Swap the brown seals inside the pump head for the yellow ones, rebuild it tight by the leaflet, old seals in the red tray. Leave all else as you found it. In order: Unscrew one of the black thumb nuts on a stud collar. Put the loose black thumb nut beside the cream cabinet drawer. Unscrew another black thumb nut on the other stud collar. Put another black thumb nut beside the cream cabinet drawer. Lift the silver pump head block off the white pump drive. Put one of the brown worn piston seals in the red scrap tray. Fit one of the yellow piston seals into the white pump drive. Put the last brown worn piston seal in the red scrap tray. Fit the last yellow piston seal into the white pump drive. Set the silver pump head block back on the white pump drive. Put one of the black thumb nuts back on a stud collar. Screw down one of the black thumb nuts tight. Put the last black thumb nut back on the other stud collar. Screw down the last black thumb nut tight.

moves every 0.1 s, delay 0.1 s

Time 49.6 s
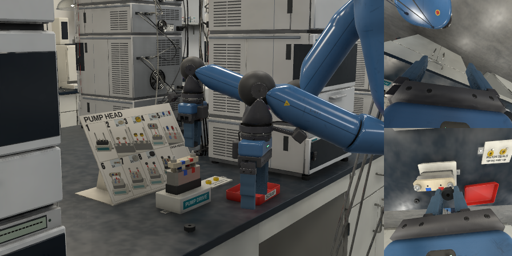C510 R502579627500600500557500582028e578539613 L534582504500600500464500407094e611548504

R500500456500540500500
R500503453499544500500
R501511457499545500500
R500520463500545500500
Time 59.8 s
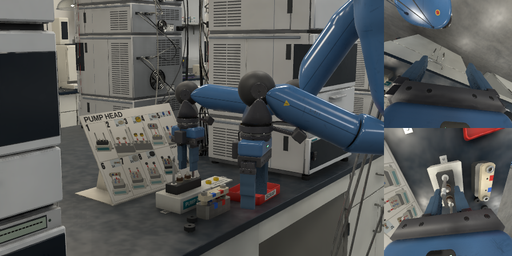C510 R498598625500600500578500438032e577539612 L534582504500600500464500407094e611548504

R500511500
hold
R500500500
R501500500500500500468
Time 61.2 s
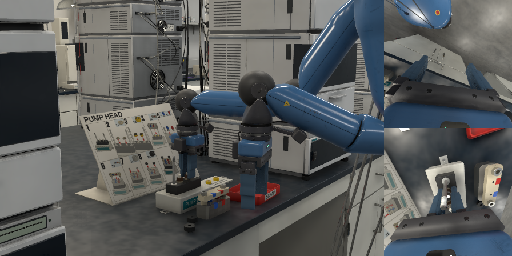C510 R498603625500600500578500438019e577539612 L534582504500600500464500407094e611548504

R506482494
R514489487
R523496482500503500500
R534505488500513500500
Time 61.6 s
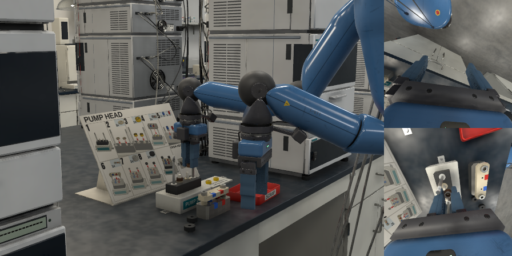C510 R501594622500600500578500438019e580541610 L534582503500600500464500407094e611548504

R541510500500524500500
R543514513499533500500
R541515524499538500500
R540516528500539499500
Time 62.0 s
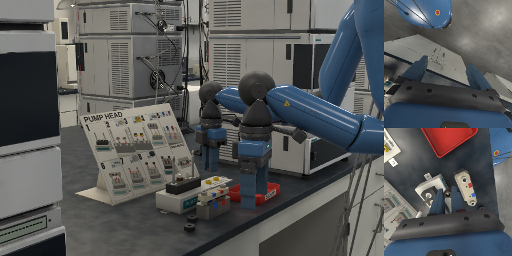C510 R518598622499600500553501415019e596548608 L534582503500600500464500407094e611548504

R539516528500539499500
R539516527500540500500
R539516527500540500500
R539516527501539499500
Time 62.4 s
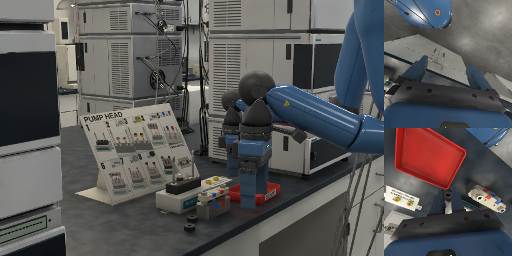C510 R533604632500600499503499400019e611551608 L534582504500600500464500407094e611548504

R536515526501536499500
R528511520500528500500
R519507514500520500500
R510504507501510500500
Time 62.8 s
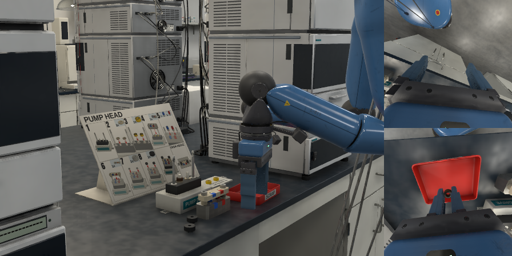C510 R549611644500600500449500414019e620552606 L534582503500600500464500407094e611548504

hold
hold
hold
hold
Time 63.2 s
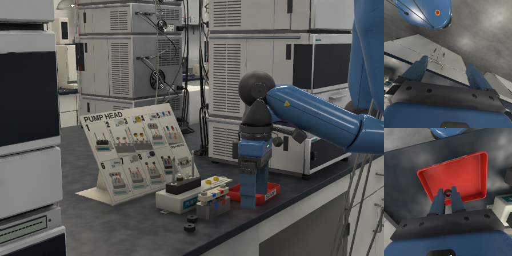C510 R553612646499600500438500422019e622552605 L534582503500600500464500407094e611548504

hold
hold
R499500500
hold
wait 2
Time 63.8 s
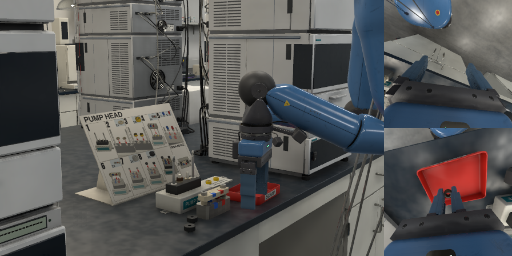C510 R553612646499600500438500421019e621552605 L534582503500600500464500407094e611548504

R502507500
R504515499
R503519499
R502520500
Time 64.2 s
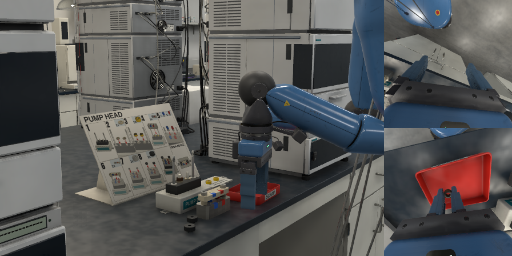C510 R554617646500600500438500421019e622552605 L534582503500600500464500407094e611548504

R501517500
R500511500500500500510
hold
R500501500
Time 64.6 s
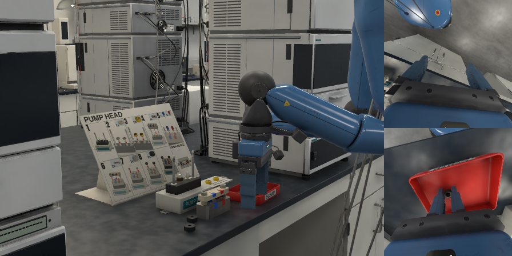C510 R554623646500600500438500421019e621552605 L534582503500600500464500407094e611548504

hold
hold
hold
R500488500
R497477502500501500519
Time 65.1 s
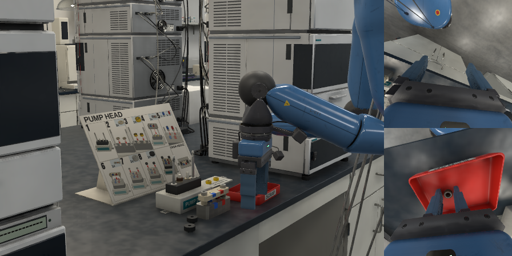C510 R554623646500600500438500421029e621552605 L534582503500600500464500407094e611548504

R486475510500506500500
R474478519500510500500
R464487526500513499500
R459497529499515499500
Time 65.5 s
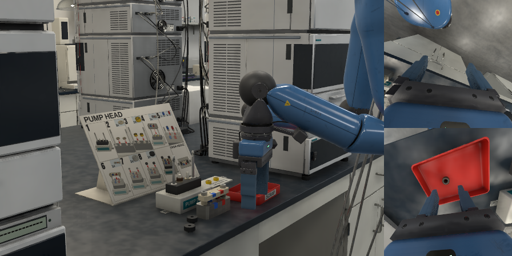C510 R548613650499600500432500427048e616551608 L535582503500600500464500407094e611548504

R458501530499516500500
R458501530500515501500
R459500530501515501500
R462499528501515500500
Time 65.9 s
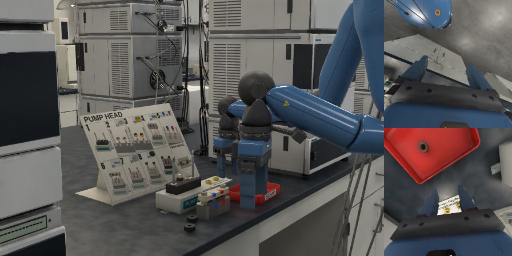C510 R530613664500600499417500444048e597546621 L534582504500600500464500407094e611548504

R470499521500511500500
R479500515500507501500
R490500508501504501500
hold
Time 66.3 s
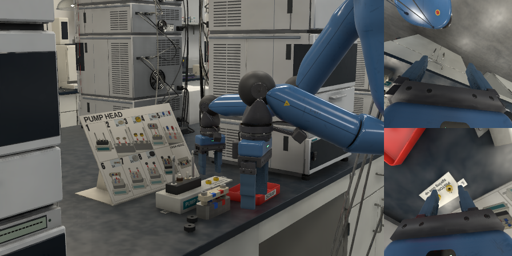C510 R517613673500600499409500459048e581537631 L534582503500600500464500407094e611548504

hold
R501499499500500500500
R500500500
hold
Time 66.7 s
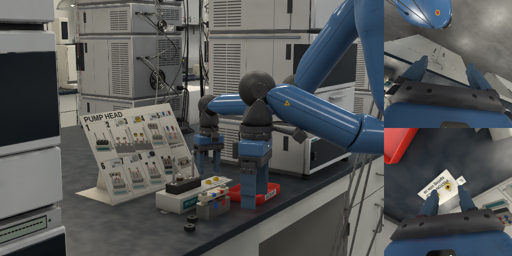C510 R516613674500600500408500461048e581537631 L534582503500600500464500407094e611548504

hold
hold
R500506500500500500486
R501513500
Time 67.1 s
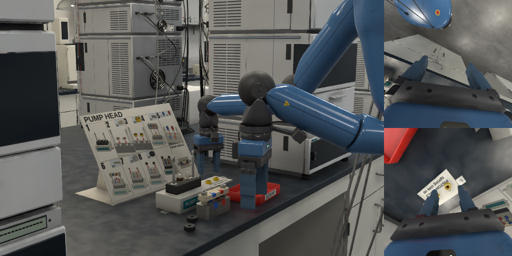C510 R515613674500600500408500461048e581536631 L534582504500600500464500407094e611548504

R500515500
R500515501
R500513500
R500510500
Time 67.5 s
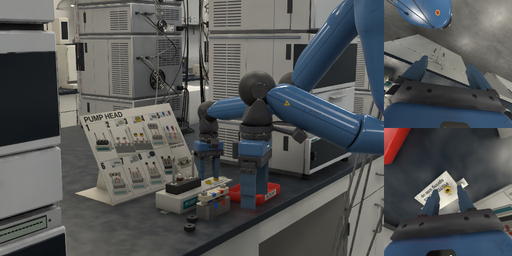C510 R515619674500600500408500461037e579535633 L534582503500600500464500407094e611548504

R500506500
hold
hold
R501499500500500500466
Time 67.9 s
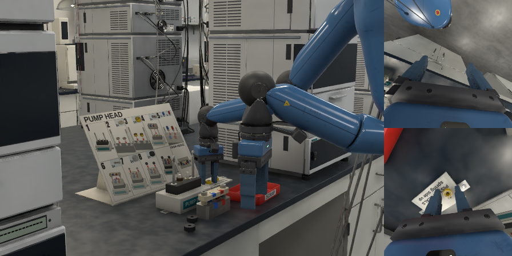C510 R515622674500600500408500461034e577534634 L534582503500600500464500407094e611548504

hold
hold
hold
hold
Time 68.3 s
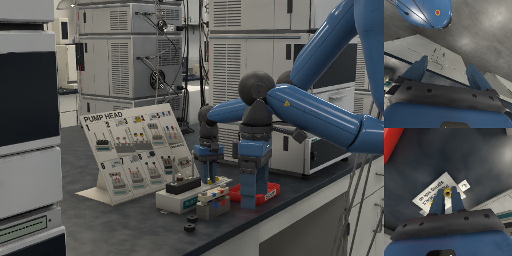C510 R516622674500600500408500461019e578534634 L534582503500600500464500407094e611548504

hold
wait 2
R500489500
R498477498500497500500
R493469490500486500500
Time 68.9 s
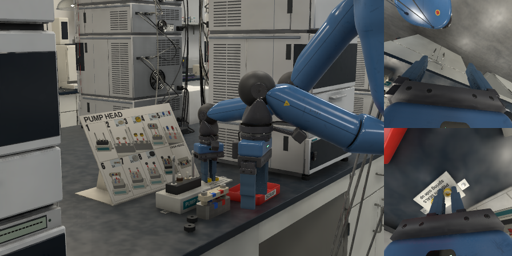C510 R516620674500600500408500461019e579535633 L534582504500600500464500407094e611548504

R486466481500473500500
R481473473500463500500
R478482469500456500500
R476487468500454499500
